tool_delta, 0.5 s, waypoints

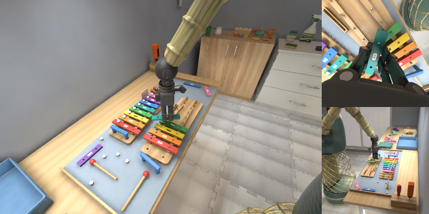R 9 472 503, 0 100 0, 2 0 -100, 25. Base. Camera 581, -3 64 77, 100 5 0

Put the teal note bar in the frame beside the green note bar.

R555478522501500564492 B500500500
